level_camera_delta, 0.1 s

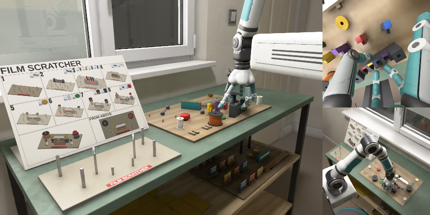R 321 294 975, 0 100 0, 79 0 -62, 40, tips 0 -29 146, 113 -37 129, 16 22 146, -16 22 147, -109 -36 132. Base. Camera 1103, -1 29 96, 100 2 0

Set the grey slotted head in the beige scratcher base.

R500509500500500500492t500504500i499500501m497496500r503497500l497499496 B500500500
